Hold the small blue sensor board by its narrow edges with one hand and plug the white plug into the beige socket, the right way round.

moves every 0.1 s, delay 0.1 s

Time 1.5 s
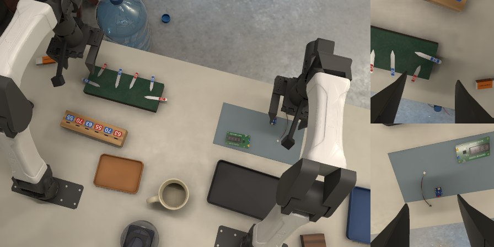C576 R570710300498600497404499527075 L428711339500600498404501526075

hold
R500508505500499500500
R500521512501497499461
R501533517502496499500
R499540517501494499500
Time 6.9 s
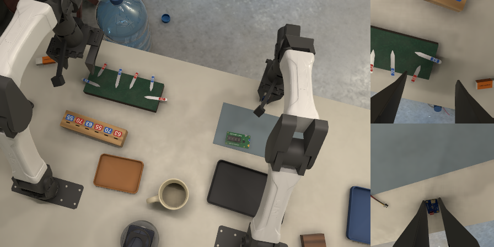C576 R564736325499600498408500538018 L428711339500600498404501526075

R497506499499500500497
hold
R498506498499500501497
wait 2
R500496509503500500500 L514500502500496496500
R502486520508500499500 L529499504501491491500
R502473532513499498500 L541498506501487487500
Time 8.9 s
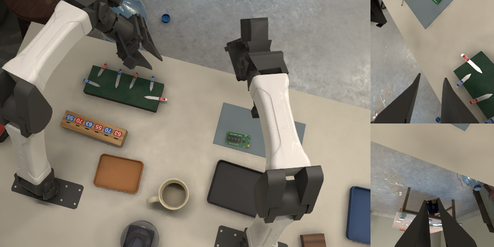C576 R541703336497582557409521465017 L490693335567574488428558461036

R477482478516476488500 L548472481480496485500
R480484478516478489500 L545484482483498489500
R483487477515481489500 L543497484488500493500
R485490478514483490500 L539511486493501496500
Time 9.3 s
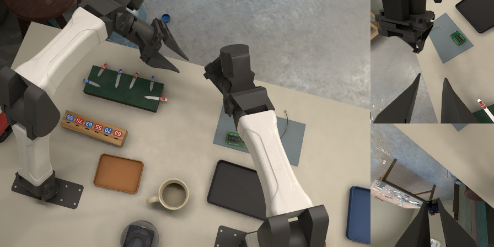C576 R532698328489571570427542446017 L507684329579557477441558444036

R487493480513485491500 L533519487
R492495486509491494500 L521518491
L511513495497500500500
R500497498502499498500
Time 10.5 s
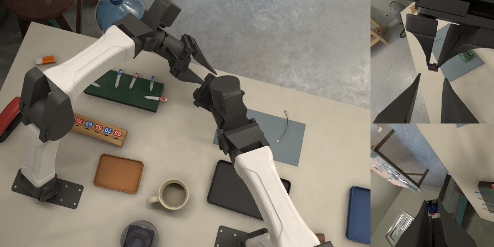C576 R527696322483563576442556441017 L523693323580555475441560446036

L511517496501500502500
hold
hold
hold
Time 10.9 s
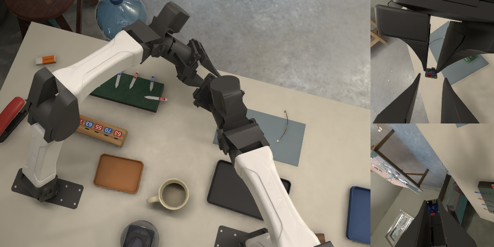C576 R527696322483563576442556441017 L526695322579556476441561448036

R498498499502499500500 L502510500498499502500
R496498499502498501500 L501510500498499503500
R495498499502497502500 L501510500498498503500
R494497499501497502500
R495497499501497501500 L501509500498499503500
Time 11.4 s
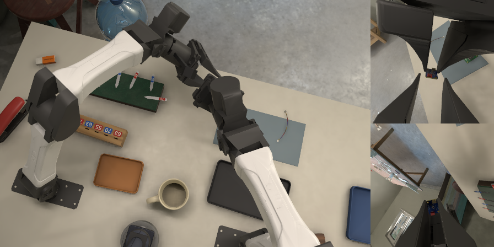C576 R526696322481562576442555441017 L526696322579556476441560446036

hold
hold
hold
R497497499501499501500 L502504499499500500500
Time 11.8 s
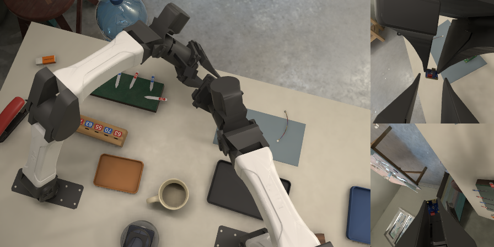C576 R526696322480562576442555440017 L525696322578557475440559446036

R497498498 L502503498499501499500
hold
L502504497499501500500
R497498498500499501500
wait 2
L501505498499501500464
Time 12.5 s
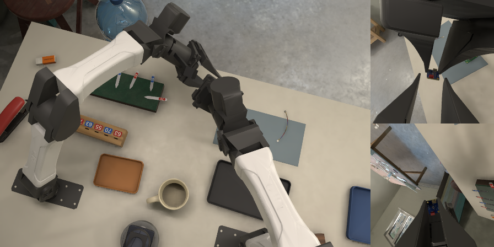C576 R526696321480562576442555440017 L526696322579556475441560446036

hold
hold
hold
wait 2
R497498499501499501513
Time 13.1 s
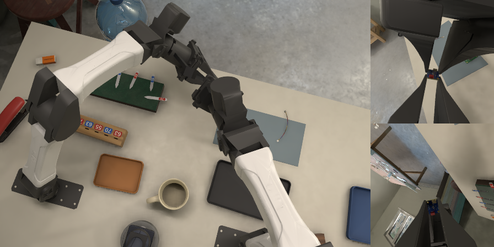C576 R526696321480562576442555440017 L526696322579556475441560446017

hold
hold
hold
R498497497
R499495495
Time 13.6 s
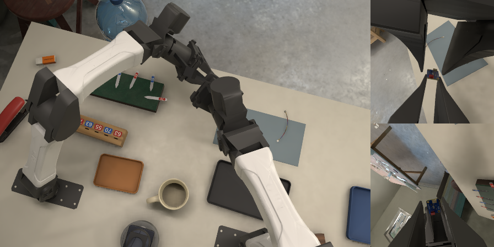C576 R526696321480562576442555440030 L526696322579556475441560446017

R500492489
R501487482
R505485476499499501500
R511487472498501501500
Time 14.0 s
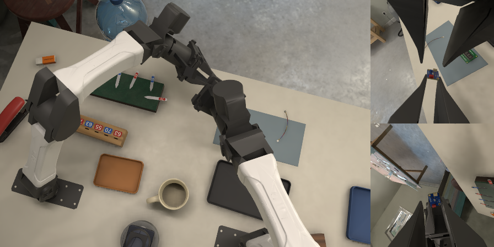C576 R527691317480561577442556441030 L526696322579556475441560446017

R516495475495505503500
R521505481491510506500
R525513488487516508500
R526513493486519509500
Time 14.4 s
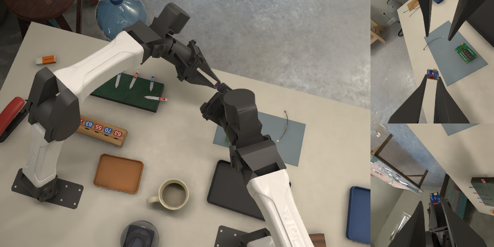C576 R534692310485567572432546443030 L526696322579556475441560446017

R524511497486521510500
R525512498486522511500
R525514496485523511497
R525515495485525511500
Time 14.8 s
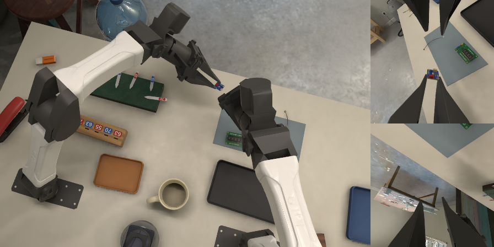C576 R544697308495578562414527458027 L526696322579556475441560446017

R525514494485527511497
R525513493485527512500
R525512493485528511497
R524511493486528511500
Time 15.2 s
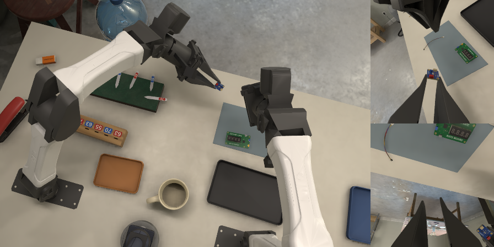C576 R554702305502589546401509487021 L526696322579556475441560446017

R522511492486528510497
R523510491486529510500
R522510491487529509500
R522509491487529509500
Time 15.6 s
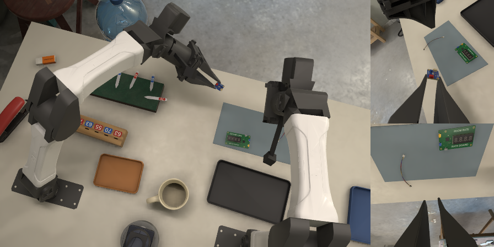C576 R562706302505596529403498523018 L526696322579556475441560446017

R520509491487528509500
R519508493488528508500
R517509493488527507500
R516510493489526506500
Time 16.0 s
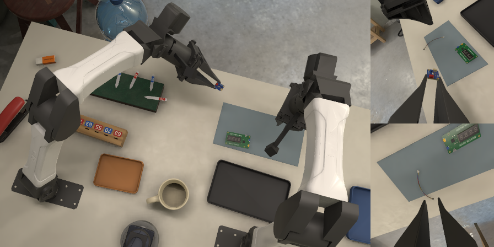C576 R569709298503599511418496557018 L526696322579556475441560446017

R514515493490523506500
R511523494491520505500
R508530495493514504500
R502536495
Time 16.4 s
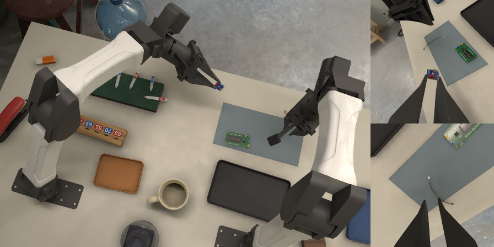C576 R574716296500600500434500575018 L526696322579556475441560446017

R499532495497503502500
R498521496
hold
hold
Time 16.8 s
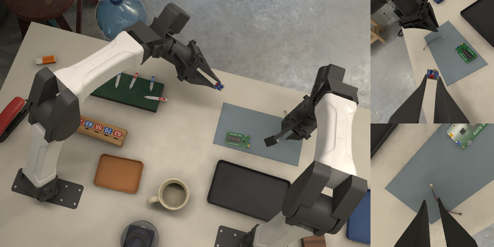C576 R574723295499600499436500576018 L526696322579556475441560446017

R499505499
R499509499499502502500
R500515499498503502500
R500520499498504502500
R500522499498505502500
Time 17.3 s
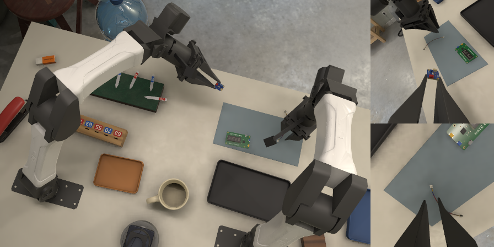C576 R574726295499600498437501577018 L526696322579556475441560446017

R499522498499505502500
R499522498499505502500
R499519498
hold
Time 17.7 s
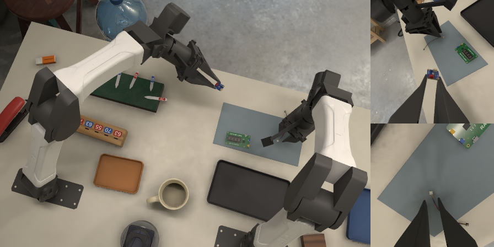C576 R574733295498600498440500580018 L526696322579556475441560446017

hold
hold
R501506497498502501500
R502508496498502500500
R501510497
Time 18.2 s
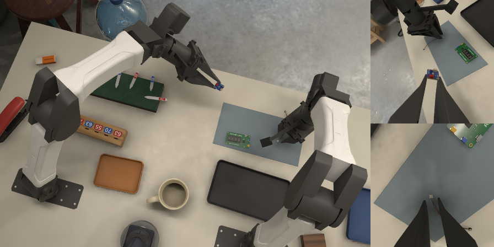C576 R575734295498600497441501581018 L526696322579556475441560446017

R501510497
R501510497
R501510497
hold
R501510497498501500497
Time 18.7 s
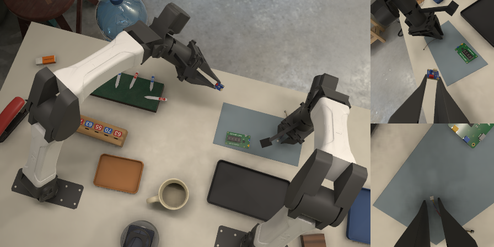C576 R575735295498600497441501581018 L526696322579556475441560446017

hold
R501510496498501500497
hold
R502510496
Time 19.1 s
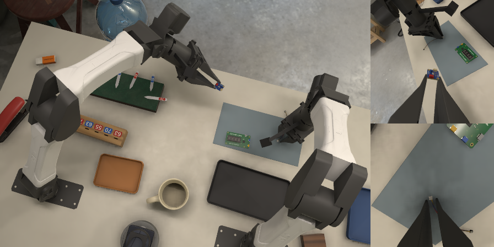C576 R575735295497600498441500581012 L526696322579556475441560446017

hold
hold
R501509494497501500500
R500509493496501500497
R500509492
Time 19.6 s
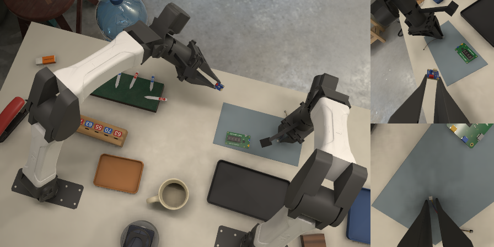C576 R574735295497600498441500581010 L526696322579556475441560446017

L501504498
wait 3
R502503496498501499500
R503498499500501499500
R504497498
R503497497
R503497496
R503498496499501498500
R502502495498501499500
R502506494496501500500
R502507493
hold
hold
R502501495498501499500
R502497496499501499500
R503496496500501499500
R503497496
R502502494498501499500
R501507492496500500500
R501508492
R501508492
R500508492495501500500
hold
R501508492
R501508492496500500497
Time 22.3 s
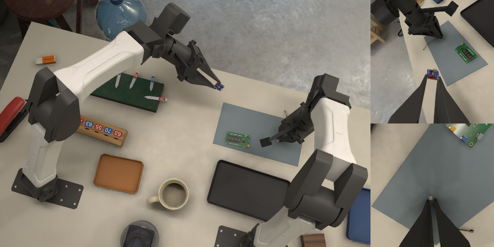C576 R574735295497600497442500581008 L526696322579556475441560446017

hold
R501508492495500500497
R501508491
hold
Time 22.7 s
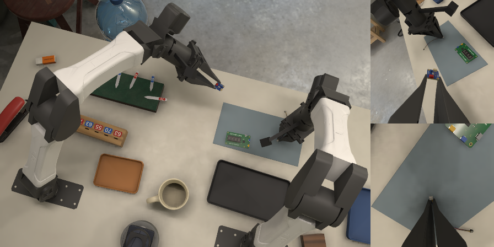C576 R574735295497600498442500581004 L526696322579556475441560446017

R501508492496500500504
hold
hold
hold
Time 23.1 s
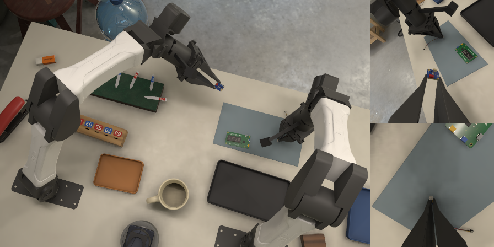C576 R574735295497600498442500581004 L526696322579556475441560446017

hold
R501493493 L506501497502500499500
R501478495496501500500 L510497495504500498500
R503465501500504500500 L513494493506499497500
R504461508507508500500 L514489492507498495500
R504467516514513502500 L515483492509497494500
